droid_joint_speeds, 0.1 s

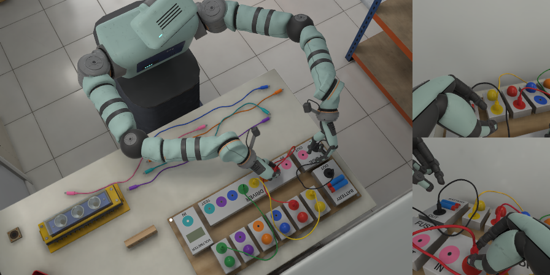R joints 110 28 -65 65 82 -59 95, 714 124 913, 1 63 -78, 100 0 1, 2, tips 12 28 105, 14 49 105, 5 37 55. L joints 107 69 -63 71 114 -62 67, 753 224 987, 12 -62 -78, -98 -18 0, 10, tips 13 -23 104, 13 -56 105, 6 -36 63. Torso joints 85. Base. Camera 982 -268 2180, -34 19 -92, 50 86 -1

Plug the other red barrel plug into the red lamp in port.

[-0.04, -0.01, -0.01, -0.02, -0.04, 0.05, -0.03, 1.00, 0.000, 0.000, 0.000, 0.000, 0.000, 0.000, 0.000, 0.000, 0.000, 0.00, -0.01, 0.00, -0.02, 0.00, 0.00, -0.01, 0.87, 0.000, 0.000, 0.000, 0.000, 0.000, 0.000, 0.000, 0.000, 0.000, 0.000, 0.000, 0.000, 0.00]
